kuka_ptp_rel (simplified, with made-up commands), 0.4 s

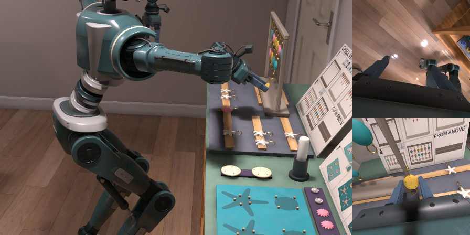R joints 106 68 -111 133 33 -85 -81, 484 -328 139, 75 -37 -55, -45 -89 -2, 38. L joints -4 108 5 111 107 -84 22, 362 431 130, 0 0 -100, 0 -100 0, 110. Torso joints 276. Base. Camera -469 -1621 722, 39 82 -41, 91 -42 2

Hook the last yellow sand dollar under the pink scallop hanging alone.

R: PTP_REL {A1 -3.74, A2 -16.03, A3 -3.20, A4 -4.32, A5 -15.84, A6 -11.36, A7 11.09}
R: GRIP(31.2)
L: PTP_REL {A1 0.09, A2 -0.04, A3 -0.06, A4 0.04, A5 -0.03, A6 -0.02, A7 0.02}
